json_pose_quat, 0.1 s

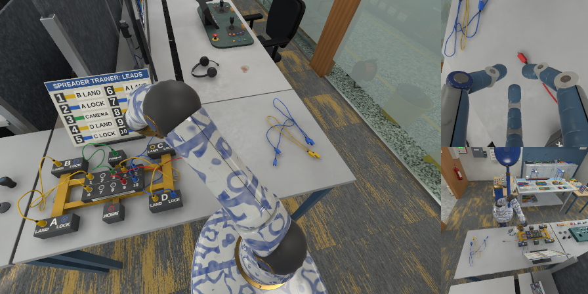R 478 111 959, -1 -71 -71, 0 71 -71, 23, tips 0 -20 147, 17 10 146, -17 10 146. Base. Camera 11 135 1586, 56 -13 -81, -23 -97 0
{"arm": {"position": [0.478, 0.111, 0.959], "rotation": [0.006, -0.003, -0.924, 0.382], "gripper": 0.023, "thumb": [0.000, -0.020, 0.147], "index": [0.017, 0.010, 0.146], "middle": [-0.017, 0.010, 0.146]}, "base": [0.000, 0.000, 0.000]}

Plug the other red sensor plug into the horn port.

{"arm": {"position": [0.503, 0.078, 0.938], "rotation": [0.022, -0.044, -0.924, 0.379], "thumb": [0.000, -0.021, 0.147], "index": [0.018, 0.010, 0.146]}}
